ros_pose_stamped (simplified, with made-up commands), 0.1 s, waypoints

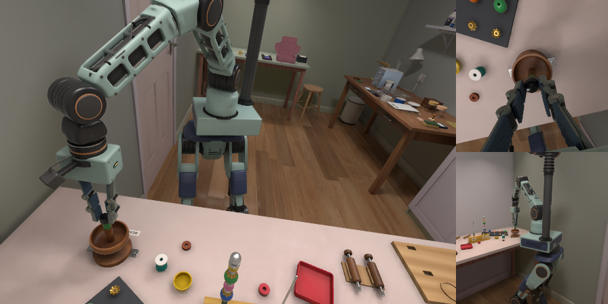R 498 -362 930, 1 0 -100, -29 -96 0, 25. Base. Camera 915 -210 1389, -80 24 -55, 21 97 13
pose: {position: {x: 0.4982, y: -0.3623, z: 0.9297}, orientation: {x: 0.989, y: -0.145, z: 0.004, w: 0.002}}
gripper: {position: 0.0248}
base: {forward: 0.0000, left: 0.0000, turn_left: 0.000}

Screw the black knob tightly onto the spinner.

pose: {position: {x: 0.4984, y: -0.3625, z: 0.9295}, orientation: {x: 0.990, y: -0.144, z: 0.004, w: 0.001}}
gripper: {position: 0.0390}
